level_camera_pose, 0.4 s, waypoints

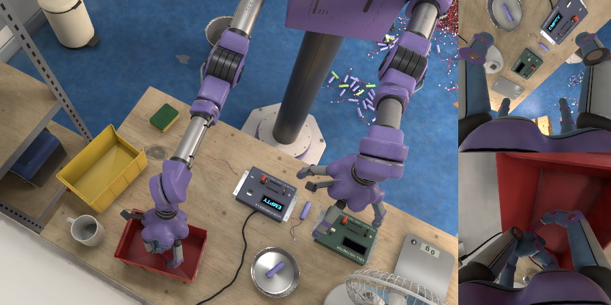R -138 1173 189, -12 89 -45, 75 37 54, 0, tips 0 18 153, 39 -2 180, 0 -24 111, -41 0 181. L 325 936 290, 0 100 0, -82 0 57, 195, tips 0 110 179, 110 0 179, 0 -110 179, -110 0 179. Camera 1261, 5 91 40, 100 -5 0
R465793297488589455575537554000t500500500i500500500m500500500r500500500 L581734322500600500418500557195t500500500i500500500m500500500r500500500

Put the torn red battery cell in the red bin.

R465794297488589455575538554000t500505495i487500495m500498503r513500496
